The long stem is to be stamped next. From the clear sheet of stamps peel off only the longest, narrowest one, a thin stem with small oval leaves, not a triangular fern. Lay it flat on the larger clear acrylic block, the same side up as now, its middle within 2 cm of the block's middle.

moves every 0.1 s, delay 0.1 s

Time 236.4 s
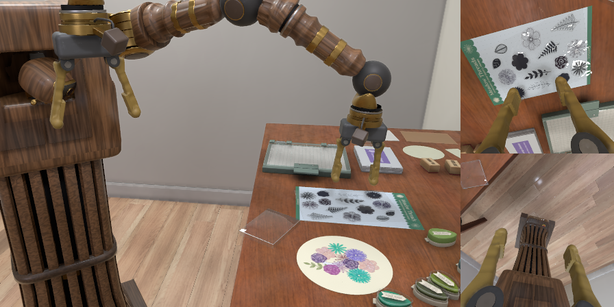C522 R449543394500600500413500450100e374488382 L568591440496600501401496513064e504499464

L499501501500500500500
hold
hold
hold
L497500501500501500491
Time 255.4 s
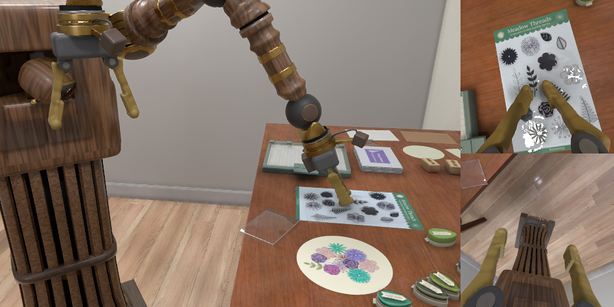C522 R449543394500600500413500450100e373488381 L563600436547588494486500401018e492489452

L498516505501499501500
L498518505501499501500
hold
L498518505
hold
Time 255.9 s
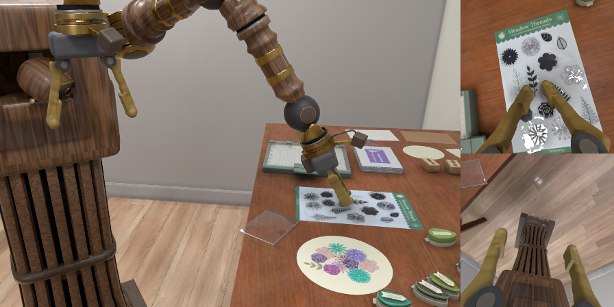C522 R448543394500600500413500450100e373488381 L563600436549587495486502401017e491491450

hold
L498518505499500502496
hold
L498518504499500502497
L498518503
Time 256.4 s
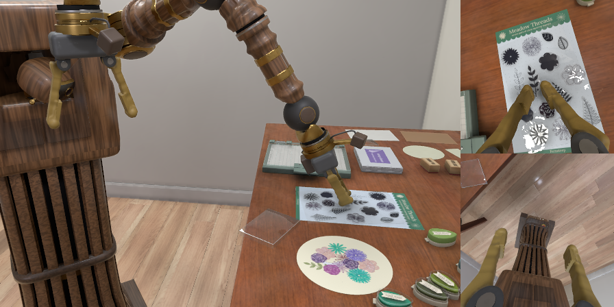C522 R448543394500600500413500450100e373488381 L563601436549587495486502401013e491491451

hold
L498518503499500503500
hold
hold
hold
L498519503500500502500
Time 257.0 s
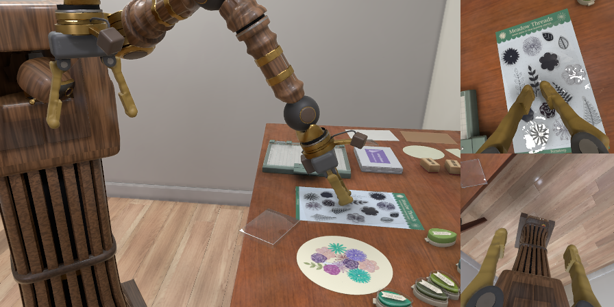C522 R448543394500600500413500450100e373488381 L563601436549587496486503401012e491491450

L498520504
L498521504501500502500
hold
L498522504
hold
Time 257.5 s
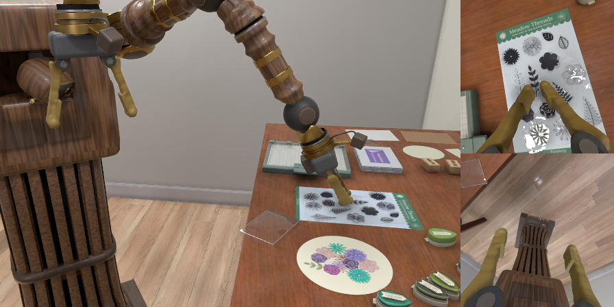C522 R448543394500600500413500450100e373488381 L563601436549587497486504401012e490492449

hold
L498522504500500503497
hold
hold
hold
hold
